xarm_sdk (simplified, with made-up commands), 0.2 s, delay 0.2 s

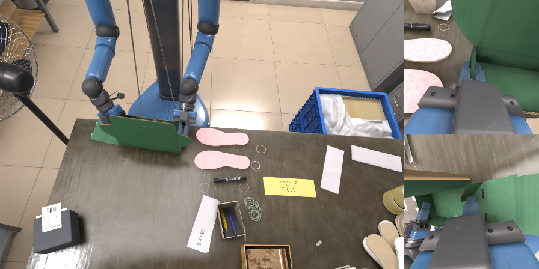R 497 -93 37, 43 46 -78, -4 -85 -53, 0. L 510 155 40, 88 -6 -47, -7 -100 -1, 12. Base. Camera 980 226 973, -47 1 -88, -6 100 5
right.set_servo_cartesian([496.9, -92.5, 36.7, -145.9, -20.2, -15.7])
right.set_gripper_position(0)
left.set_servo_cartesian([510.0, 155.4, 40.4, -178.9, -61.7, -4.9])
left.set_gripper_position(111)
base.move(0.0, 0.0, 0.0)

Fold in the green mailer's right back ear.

right.set_servo_cartesian([487.2, -119.0, 33.0, -139.9, -15.3, -14.7])
left.set_servo_cartesian([510.8, 156.0, 37.8, -177.6, -62.2, -6.4])
left.set_gripper_position(65)
base.move(0.0, 0.1, 0.0)
